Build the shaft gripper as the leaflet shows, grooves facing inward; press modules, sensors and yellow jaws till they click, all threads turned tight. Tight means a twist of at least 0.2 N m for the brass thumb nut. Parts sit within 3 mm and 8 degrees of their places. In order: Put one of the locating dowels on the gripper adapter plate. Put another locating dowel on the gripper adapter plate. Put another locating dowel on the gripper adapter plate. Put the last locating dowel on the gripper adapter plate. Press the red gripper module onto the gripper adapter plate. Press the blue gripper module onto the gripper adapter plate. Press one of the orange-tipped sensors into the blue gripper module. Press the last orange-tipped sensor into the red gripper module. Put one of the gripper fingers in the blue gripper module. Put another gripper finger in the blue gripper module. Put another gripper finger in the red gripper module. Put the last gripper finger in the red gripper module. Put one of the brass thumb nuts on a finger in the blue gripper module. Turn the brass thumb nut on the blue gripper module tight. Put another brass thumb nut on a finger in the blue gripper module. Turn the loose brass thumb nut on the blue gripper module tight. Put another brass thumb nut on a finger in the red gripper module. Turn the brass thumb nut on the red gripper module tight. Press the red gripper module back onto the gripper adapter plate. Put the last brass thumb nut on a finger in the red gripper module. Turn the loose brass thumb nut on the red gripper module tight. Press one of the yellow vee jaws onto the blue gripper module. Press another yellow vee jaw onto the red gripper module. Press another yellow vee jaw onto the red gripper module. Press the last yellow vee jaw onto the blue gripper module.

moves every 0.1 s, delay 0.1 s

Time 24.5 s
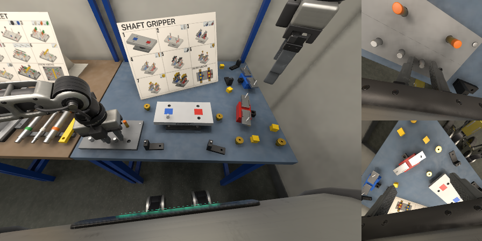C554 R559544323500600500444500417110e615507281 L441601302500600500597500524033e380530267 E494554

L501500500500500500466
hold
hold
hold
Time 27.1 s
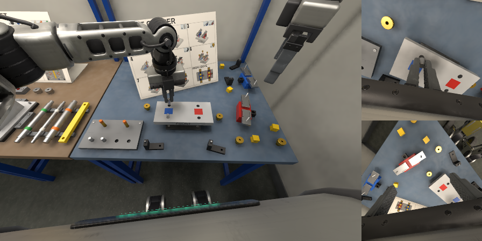C554 R559544323500600500444500417110e615507281 L489585336500600500597500524010e425525302 E494554

hold
L499501500
L499502500501500500500
L500504500
L500505500
L500505500
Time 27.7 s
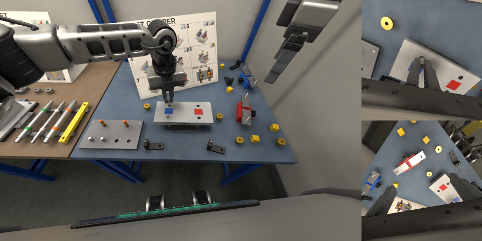C554 R559544323500600500444500417110e615507281 L488586336500600501597500524010e425525302 E494554

L500505500
L500506500
L500506500
L500505500
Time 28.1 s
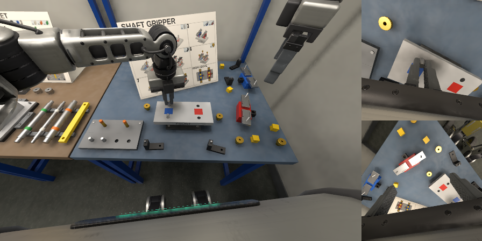C554 R559544323500600500444500417110e615507281 L488589336500600501597500524010e425527302 E494554

L500505500
L500506500
L500506500
L500507500
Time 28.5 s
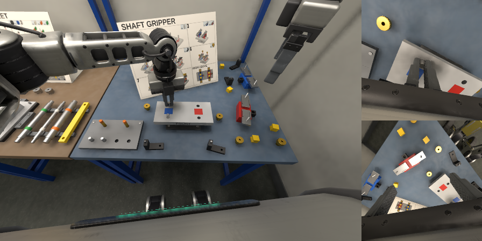C554 R559544323500600500444500417110e615507281 L488591336500600501597500524010e425528302 E494554

L500500500
hold
hold
hold
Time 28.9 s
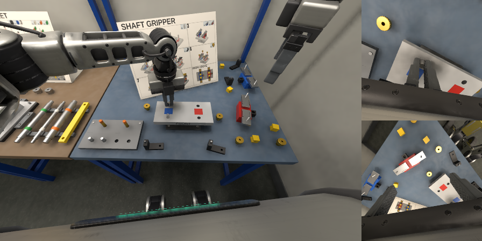C554 R559544323500600500444500417110e615507281 L488590336500600501597500524010e425528302 E494554

hold
hold
hold
L500501500
hold
hold
L500501500500500500511
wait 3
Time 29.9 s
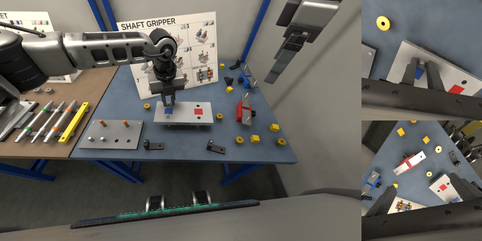C554 R559544323500600500444500417110e615507281 L488591336500600501597500524021e425528302 E494554

hold
hold
L500490500
L498481499
L488478493500499500500
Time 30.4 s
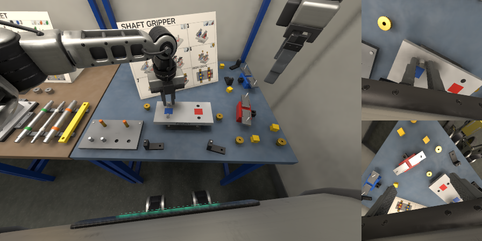C554 R559544323500600500444500417110e615507281 L488587336500600501597500524021e424526302 E494554

L476482486500497500500
L464489480500495500500
L455497475499494500512
L452502472499494500500
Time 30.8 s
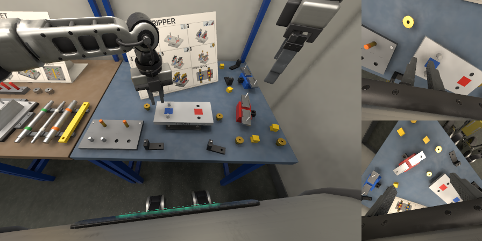C554 R559544323500600500444500417110e615507281 L474582328500600501595500530030e409523296 E494554

L452505472499494500500
L452507472499494500500
L451508472499494500500
L452510472499494501500
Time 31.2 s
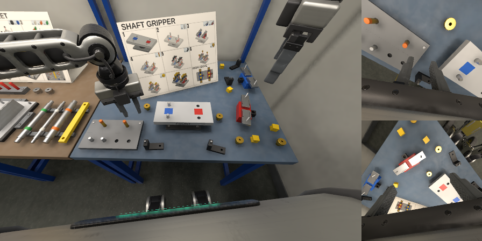C554 R559544323500600500444500417110e615507281 L453584316501600501592499538033e390525281 E494554

L453512472499494501500
L456514475499494500500e471503455
L461516478499495500500
L472517484500496500500
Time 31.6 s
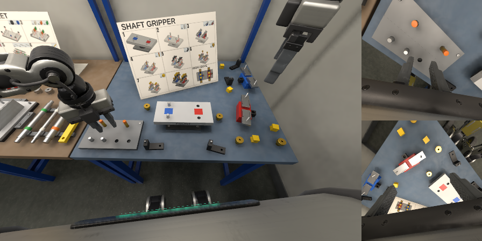C554 R559544323500600500444500417110e615507281 L436589306501600500589499546033e379526266 E494554

L483517489
L491511495500499501500
L497504499
hold
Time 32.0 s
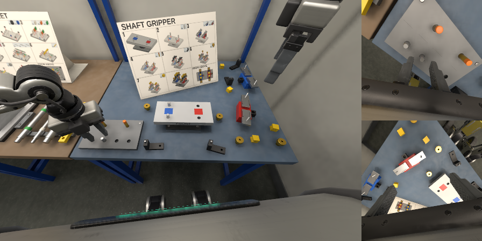C554 R559544323500600500444500417110e615507281 L429595302500600500588500548033e375528257 E494554

hold
L501508500
L501515500499500500500
L501515500
L500511500
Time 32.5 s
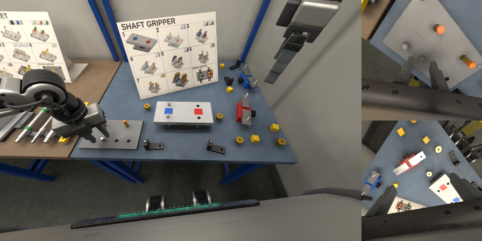C554 R559544323500600500444500417110e615507281 L430599302500600499588500548033e375530258 E494554

L500506500
hold
hold
L500500500500500500466
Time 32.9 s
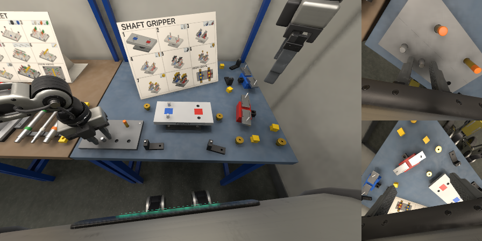C554 R559544323500600500444500417110e615507281 L430601302500600499588500548033e375530258 E494554

hold
L500501500
hold
hold
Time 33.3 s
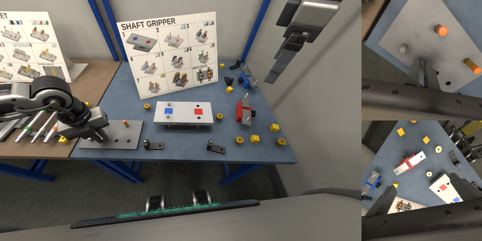C554 R559544323500600500444500417110e615507281 L430601303500600499588501548011e375530258 E494554

hold
L500492500
L502484501
L512479503500502500500
L525478505500504500500
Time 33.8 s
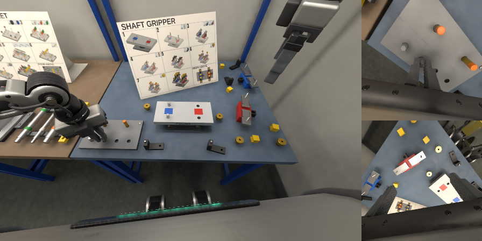C554 R559544323500600500444500417110e615507281 L431597303500600499588500548011e376529259 E494554

L537480508500507500500e516491534
L546484509500508500500e525490542
L551487511500509500500
L552489511500509499500
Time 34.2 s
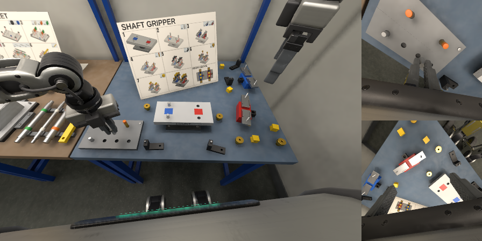C554 R559544323500600500444500417110e615507281 L447589306499600499592501539010e386525276 E494554

L552490511500509499500
L552492511500509499500
L553492511501509500500
L552493510501509500500
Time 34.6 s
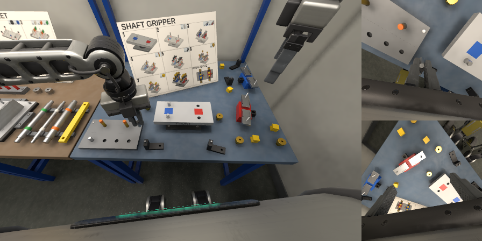C554 R559544323500600500444500417110e615507281 L470585311500600499597500526010e404524292 E494554

L552494511500509499500
L552495511500509499500
L553496511500509500500
L553497511501509500500
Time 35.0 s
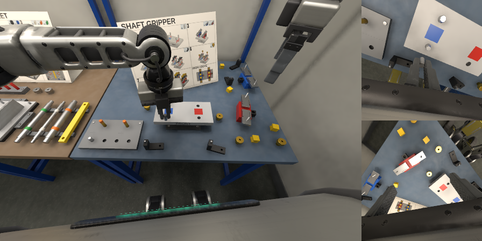C554 R559544323500600500444500417110e615507281 L493582315500600499599500512010e425524302 E494554

L549500511501509499500
L544503510501508499500
L533508507500506499500
L522511505500504500500
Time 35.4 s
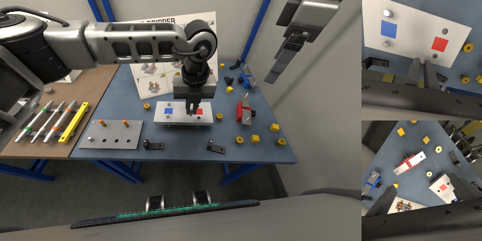C554 R559544323500600500444500417110e615507281 L513582320500600499600500500010e444525304 E494554

L510508503
hold
hold
hold
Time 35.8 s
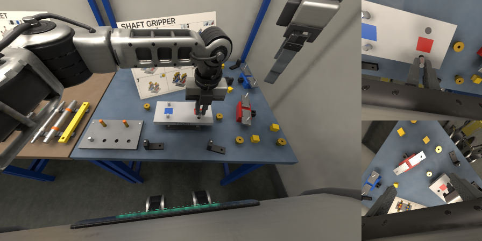C554 R559544323500600500444500417110e615507281 L517585320500600499600500498010e447526304 E494554

hold
L500501500501500500500
L499503500
L499504500
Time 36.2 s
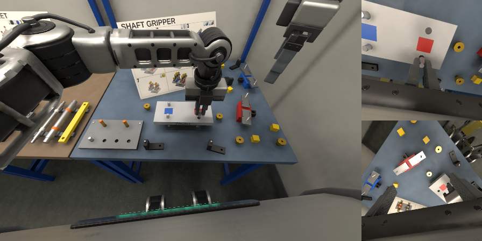C554 R559544323500600500444500417110e615507281 L517586320500600500600500498010e447526304 E494554

L500505500
L500505499
L500506499
L500506500
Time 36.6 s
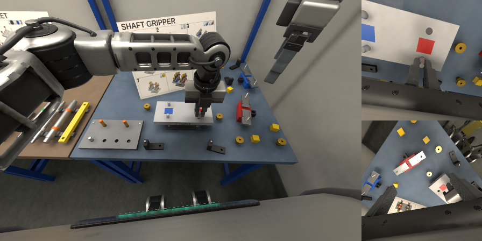C554 R559544323500600500444500417110e615507281 L517588320500600500600500498010e447528304 E494554

L500505501
L500505500
L500505500
L500506500
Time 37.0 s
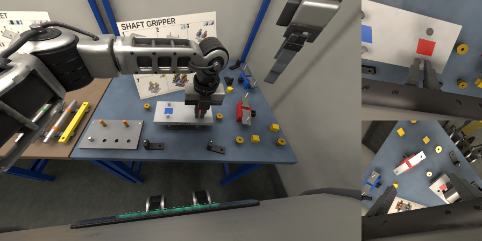C554 R559544323500600500444500417110e615507281 L517590320500600500600500498010e447528304 E494554

L500506500
L500507500
L500500500
hold
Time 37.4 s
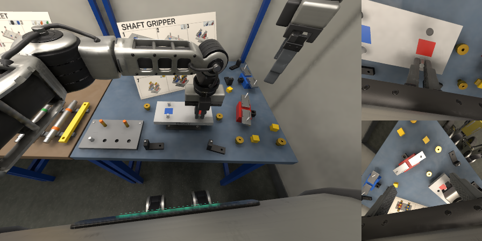C554 R559544323500600500444500417110e615507281 L517590320500600501600500498010e447529305 E494554

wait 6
L500501500
hold
hold
L500501500500500500511
hold
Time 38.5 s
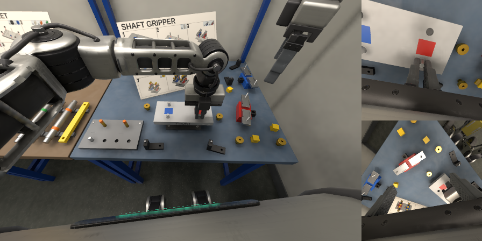C554 R559544323500600500444500417110e615507281 L517590320500600500600500498010e447529304 E494554

hold
hold
hold
hold
L500490500
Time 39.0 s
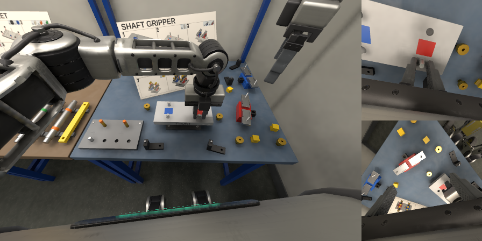C554 R559544323500600500444500417110e615507281 L517591320500600500600500498021e447529304 E494554

L498481500
L487479498500498500500
L473483495500496500500
L459489493500494500500
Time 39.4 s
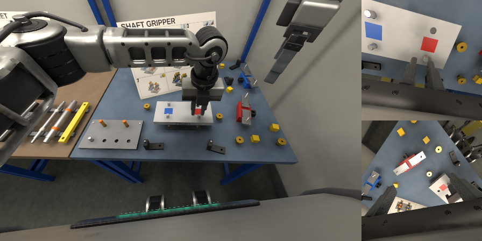C554 R559544323500600500444500417110e614507281 L513584320500600500600500500021e444526304 E494554

L451494491500493500512
L448499491500492500500
L448502491500492500500
L447503490499492500500
